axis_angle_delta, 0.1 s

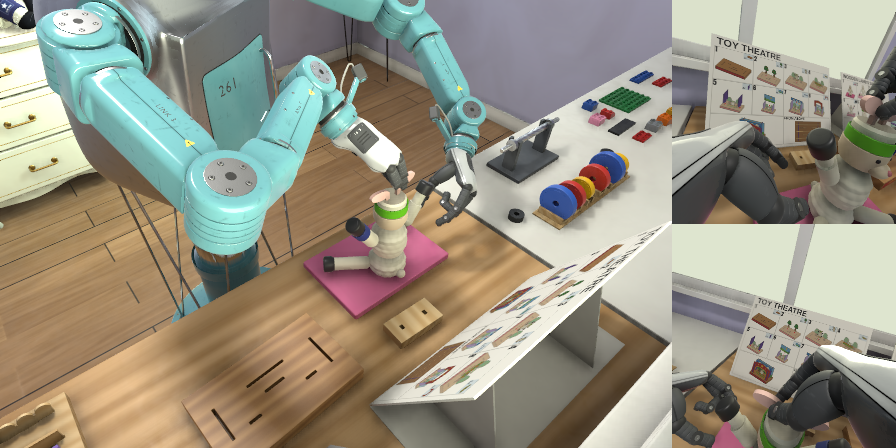R 461 -46 963, 31 36 -88, 82 -58 5, 0, tips 15 39 124, 16 55 126, 7 45 63. L 513 25 852, -47 -67 -57, -82 57 0, 27, tips 15 -18 124, 15 -76 125, 7 -43 74. Base. Camera 612 -671 1460, -29 67 -68, 92 38 -2

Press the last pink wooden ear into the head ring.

right position: 0.0 0.0 0.0; thumb: 0.2 1.4 -0.5; index: 0.2 -1.4 -0.5; middle: 0.0 0.0 0.0
left position: 0.0 0.0 0.0; gripper: 2.7; thumb: 0.0 0.0 0.0; middle: 0.0 0.0 0.0
